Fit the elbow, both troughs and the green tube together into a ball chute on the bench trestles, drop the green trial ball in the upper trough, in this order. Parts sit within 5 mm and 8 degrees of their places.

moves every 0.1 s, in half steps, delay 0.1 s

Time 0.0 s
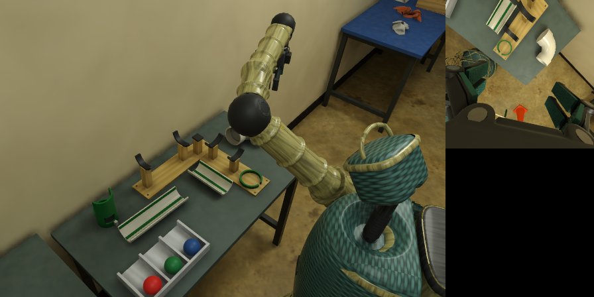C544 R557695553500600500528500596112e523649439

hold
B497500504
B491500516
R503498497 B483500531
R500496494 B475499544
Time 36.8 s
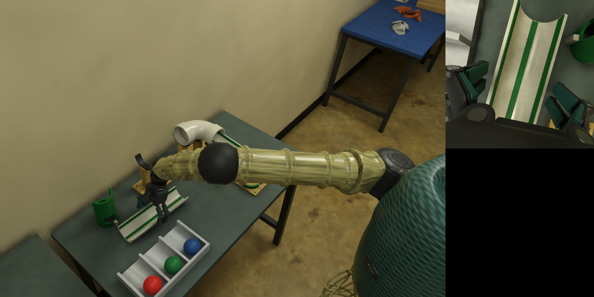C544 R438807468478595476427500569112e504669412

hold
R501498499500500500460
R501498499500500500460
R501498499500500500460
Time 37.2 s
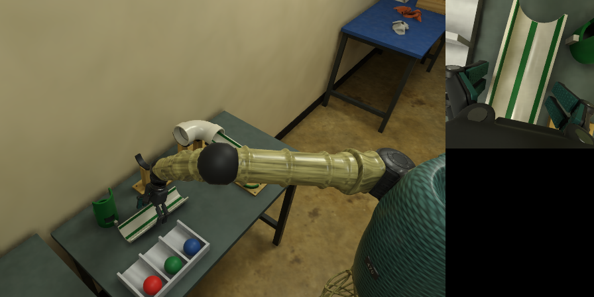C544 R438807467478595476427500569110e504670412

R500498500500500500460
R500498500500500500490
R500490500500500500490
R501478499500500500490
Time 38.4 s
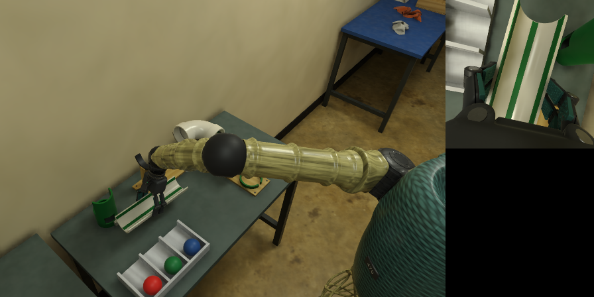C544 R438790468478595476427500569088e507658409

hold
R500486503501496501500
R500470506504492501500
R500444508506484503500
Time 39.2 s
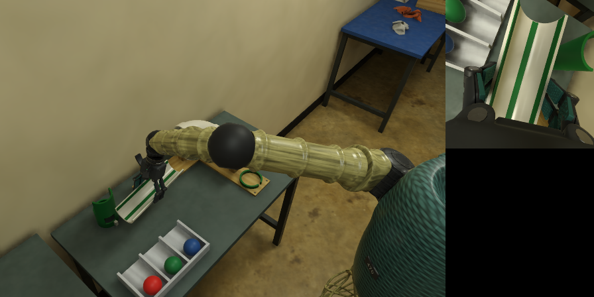C544 R438771471479595478414493551088e511648407

R501442528517452505500e510470507
R499464530517450505500e506478514
R500480533517448505500e500490517
R501488531517448505500
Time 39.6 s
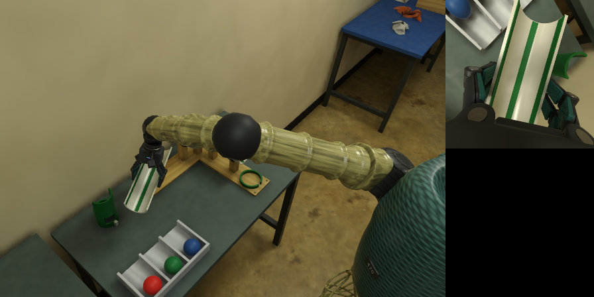C544 R438760478483597484402485513088e513641408

R499488530516448504500
R501488531517446502500
R501490531517446502500
R501490531514446502500
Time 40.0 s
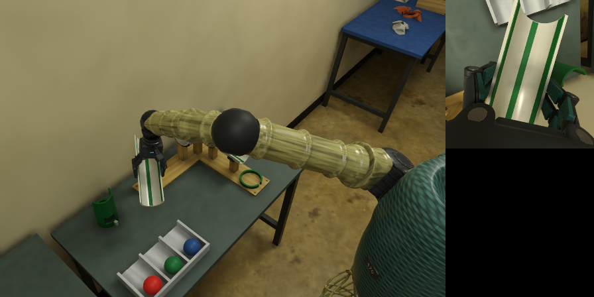C544 R438758485486598489406484470088e513641411

R501490531513446501500
R501490531514446500500
R504490531514446500500
R502488530514446500500e502490524
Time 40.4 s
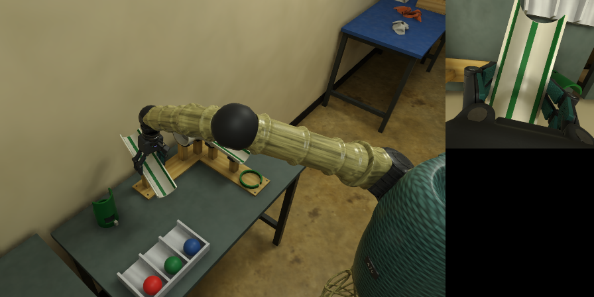C544 R438757493490599495431490428088e512640417

R501488531514446500500e502488527
R501488531513446498500
R502490530511446497500
R502492530511446494500
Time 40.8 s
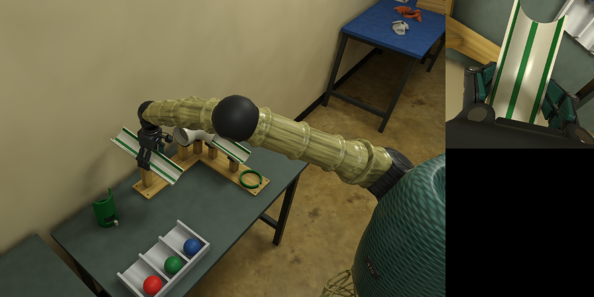C544 R438755499492600500463497407088e513638421

R501492531511444494500
R501494531511446494500
R501494531510446495500
R501496531508444494500
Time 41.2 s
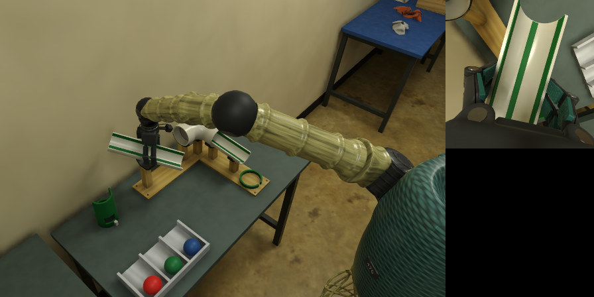C544 R438755507496600506505506400088e513638426

R502500530508446491500e501498534
R501502528508446491500
R501500531508446491500e495510517
R502500530507448490500e490520505
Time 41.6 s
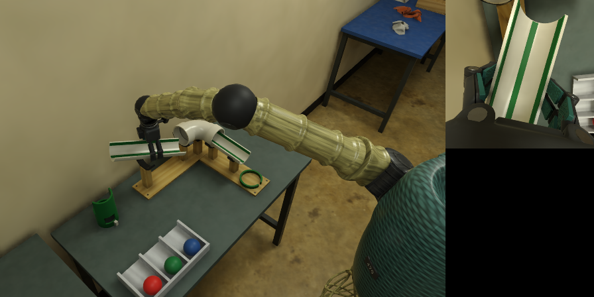C544 R438755514499599511548511413088e513638433

R502504527507450490500e489524500
R502512527505458491500e486530500
R505522524504468493500e487528507
R505532521504480496500
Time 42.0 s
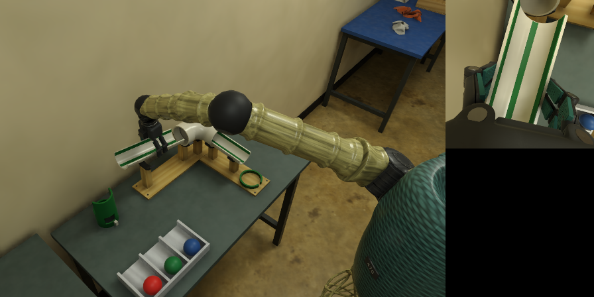C544 R438758520502599516576509435088e510644433

R506536517501492499500
R507530513500496500500
R510524510
R509512505
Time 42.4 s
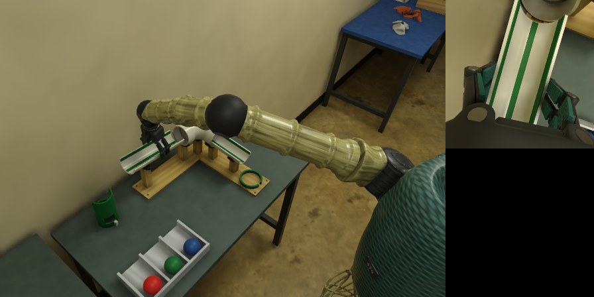C544 R439766524502599517581508441088e508649437

R506502503
R503498500
hold
R501496499
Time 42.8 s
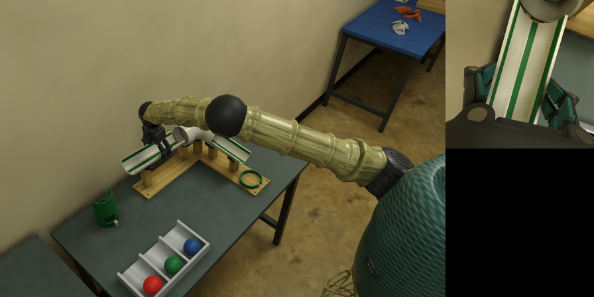C544 R440768525502599517580508441088e508650438

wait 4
R503494497
hold
hold
hold
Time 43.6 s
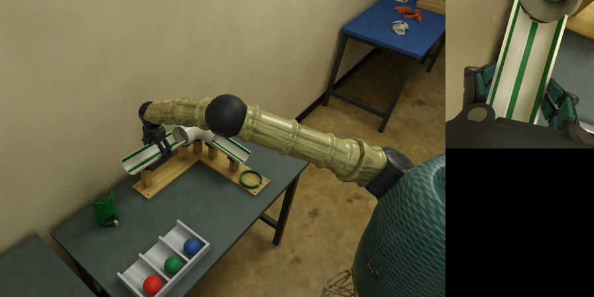C544 R440768525502599517580508441088e508650438

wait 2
R503498503
R506500505500498500500
R507500507
R509500505499500501500
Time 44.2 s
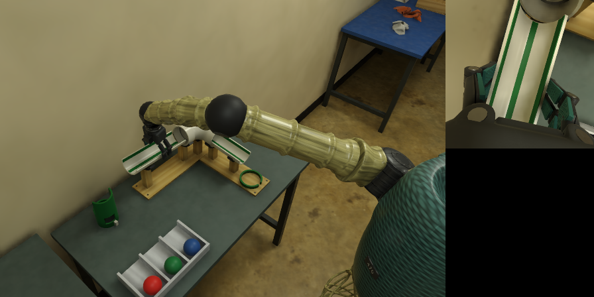C544 R441768526502598517581508442088e508650438

R509498505
R509496503
R508496500
R507496498
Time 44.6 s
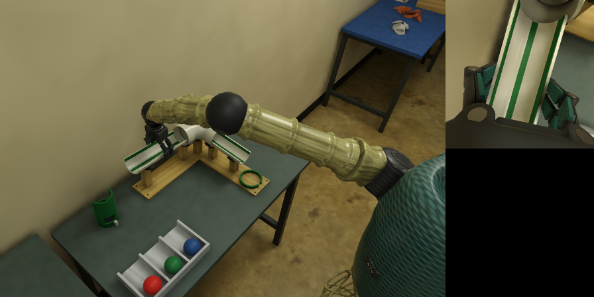C544 R443769527502599517581508442088e509649440

R507496498
R509496503
R509498505
R506498505
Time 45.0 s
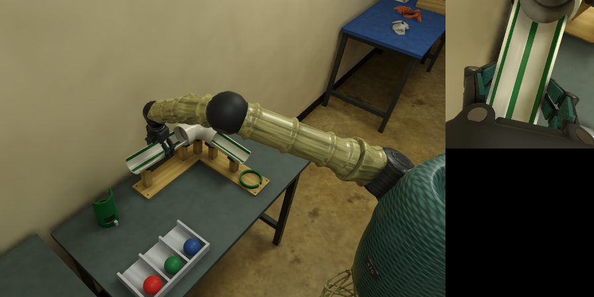C544 R444769528502599517581508442088e509648440

R503496503
hold
hold
R500498500501500499500
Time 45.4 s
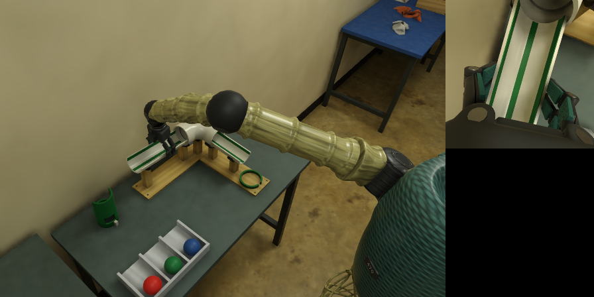C544 R444769529502599517581508442088e509648440

R500500503501502499500
R502502504503504497500
R500502506506504497500
R500502506506504497500
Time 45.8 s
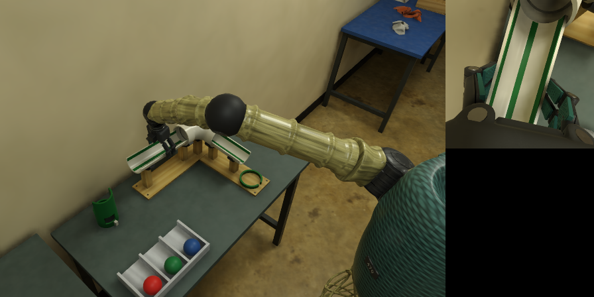C544 R444770530504598518580508440088e508651440

R502504507506504497500
R505506513506504497500
R508506515504504496500
R509506514503502497500
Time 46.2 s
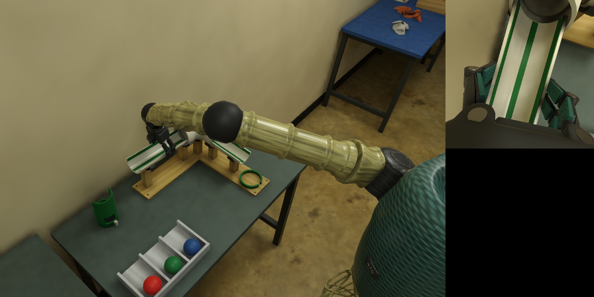C544 R445772532508597522578508437088e506655438

R509504514504502498500
R509498511
R506496505
R504496501
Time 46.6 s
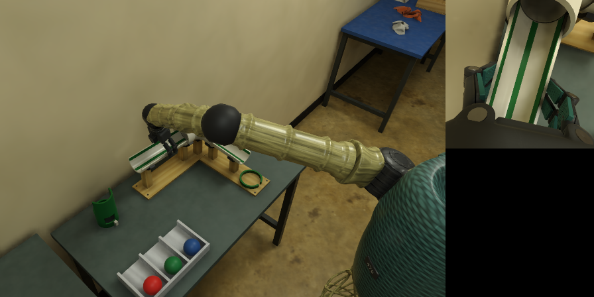C544 R447773535510597524577508436088e506658439

hold
hold
hold
R500498500500500500524
hold
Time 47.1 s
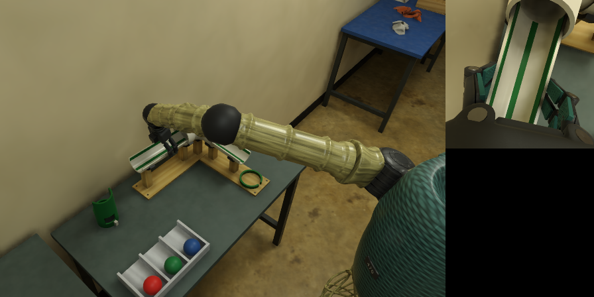C544 R447773535510597524577508436088e506658439

hold
hold
hold
hold
hold
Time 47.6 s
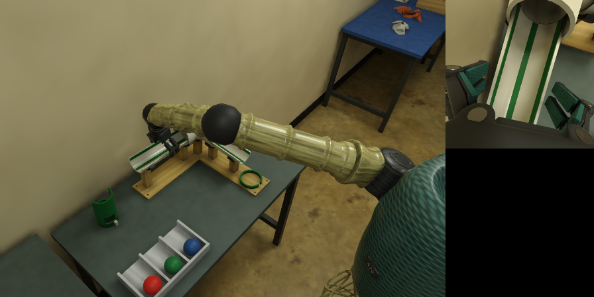C544 R447773535510597524577508436112e506658439

R501488496
R500474494
R497454492
R498438490
R498422490e509470473
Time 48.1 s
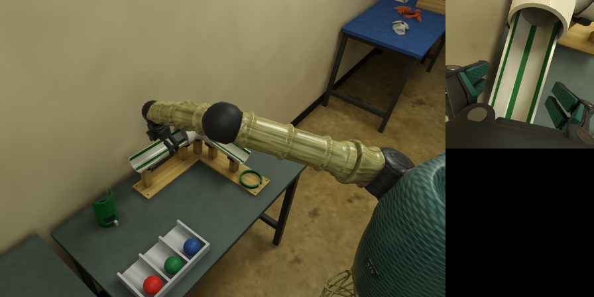C544 R446766534509597524577508437112e507653437

R498412493e509470470
R500416494
R500432497
R500452500
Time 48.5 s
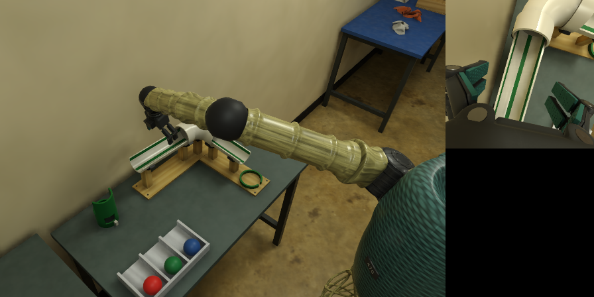C544 R446748533509597524577508437112e509646432

R500470500
R500486500
hold
R501498499
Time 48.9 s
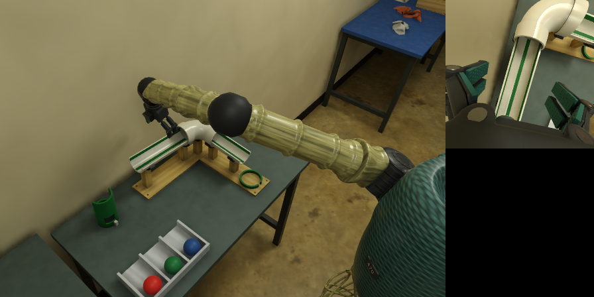C544 R446743533510597524577508437112e510644432

hold
B499500501
B499500509
B500500525
R498498493 B500500542
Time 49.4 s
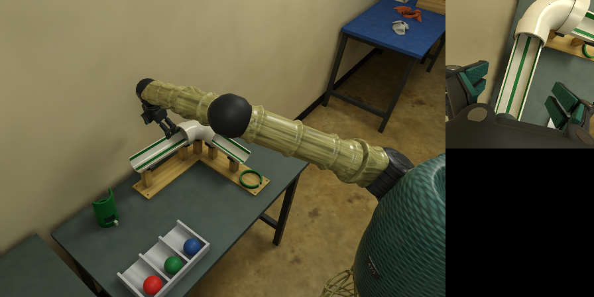C544 R441743526509597524579508439112e509644427

R495498490 B500500554
R498496490 B500500561
B500500564
B500500560
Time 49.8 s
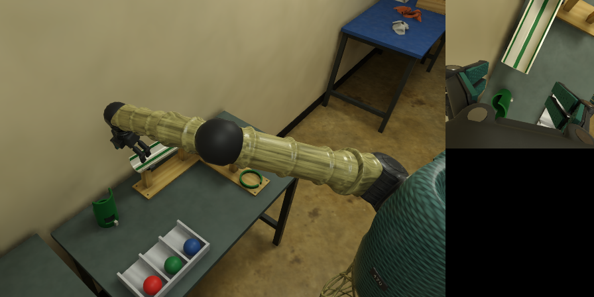C544 R420743489505597525587508452112e504644406

B500500551
B500500537
R502498504 B500500520
R504498507
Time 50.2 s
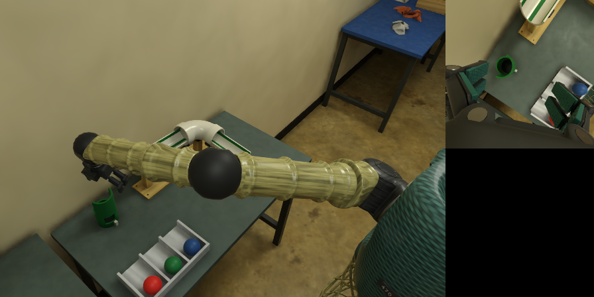C544 R407743455502597526593508465112e501644381

R503500508
hold
hold
hold
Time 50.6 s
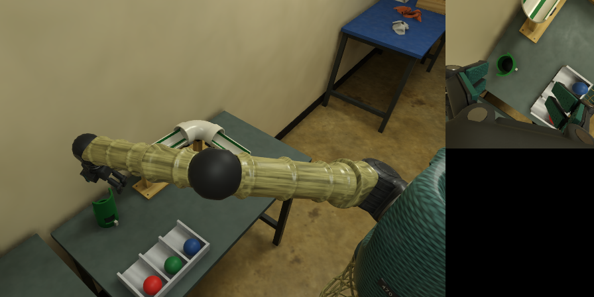C544 R407743455502597526593508465112e501644380

hold
R503498500
hold
hold
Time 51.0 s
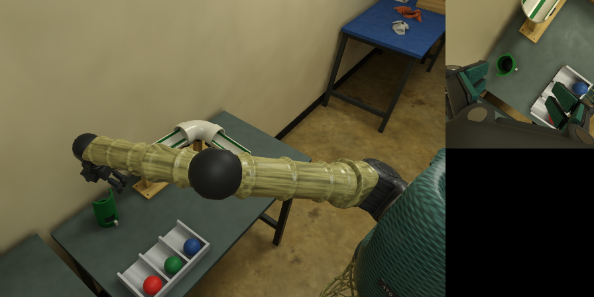C544 R407743456502597526593508465112e501644380

hold
R500500500499504501500
R499504501500510503500
R496508504497520506500
R493514504496530507500
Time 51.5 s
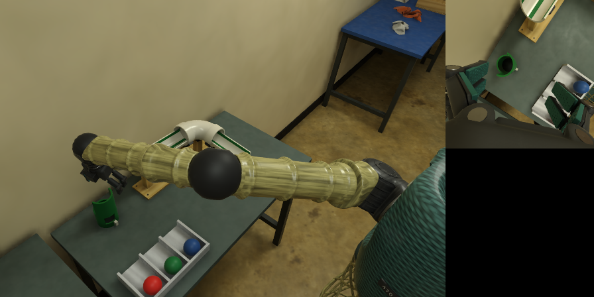C544 R407743456502597525592509461112e501645380

R492518509495540509500
R489522509495546511500
R489524509493550513500
R489524509492552512500
